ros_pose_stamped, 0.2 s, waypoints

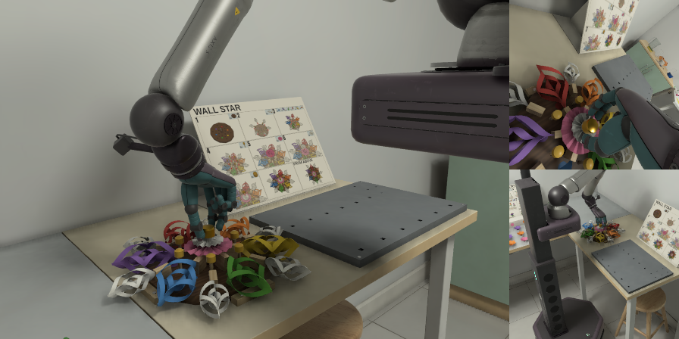R 420 197 65, -7 -3 -100, 40 -92 0, 33, tips 15 23 124, 24 71 125, 6 71 125, -10 40 66, -22 39 59. Base. Camera -164 572 339, 75 -62 -24, -65 -76 -3
pose: {position: {x: 0.4204, y: 0.1973, z: 0.0648}, orientation: {x: 0.978, y: 0.204, z: -0.036, w: 0.007}}
gripper: {position: 0.0332}
thumb: {thumb_x: 0.0155, thumb_y: 0.0229, thumb_z: 0.1242}
index: {index_x: 0.0236, index_y: 0.0708, index_z: 0.1252}
middle: {middle_x: 0.0064, middle_y: 0.0715, middle_z: 0.1247}
ring: {ring_x: -0.0099, ring_y: 0.0402, ring_z: 0.0657}
little: {little_x: -0.0217, little_y: 0.0394, little_z: 0.0592}
base: {forward: 0.0000, left: 0.0000, turn_left: 0.000}

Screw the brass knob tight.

pose: {position: {x: 0.4198, y: 0.1978, z: 0.0653}, orientation: {x: 0.729, y: 0.684, z: -0.028, w: 0.025}}
gripper: {position: 0.0331}
thumb: {thumb_x: 0.0154, thumb_y: 0.0230, thumb_z: 0.1242}
index: {index_x: 0.0237, index_y: 0.0710, index_z: 0.1252}
middle: {middle_x: 0.0064, middle_y: 0.0714, middle_z: 0.1247}
ring: {ring_x: -0.0099, ring_y: 0.0402, ring_z: 0.0658}
little: {little_x: -0.0215, little_y: 0.0395, little_z: 0.0593}
base: {forward: -0.0006, left: -0.0001, turn_left: 0.000}
